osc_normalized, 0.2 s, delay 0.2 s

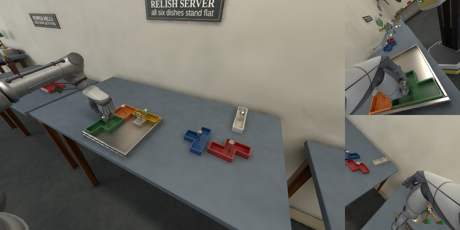R 378 -416 298, 0 0 -100, 100 0 0, 104, tips 9 -10 133, 25 112 135, 7 113 135, -11 113 131. L 577 470 62, -2 -1 -100, 3 100 -1, 13, tips 16 -35 134, 26 -64 135, 7 -64 135, -11 -59 131. Base. Head 15 36. Camera 138 23 472, 78 21 -59, 26 -97 0

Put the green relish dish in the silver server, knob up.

[0.000, 0.000, 0.000, 0.000, 0.000, 0.000, -1.00, 0.000, 0.000, 0.000, 0.000, 0.000, 0.000, 0.000, 0.000, 0.000, 0.000, 0.000, 0.000, 0.000, 0.000, 0.003, 0.000, 0.000, 0.000, 0.70, 0.000, 0.000, 0.000, 0.000, -0.007, 0.000, 0.000, -0.007, 0.000, 0.000, -0.008, 0.000, 0.000, 0.000, 0.000, 0.000, 0.000]
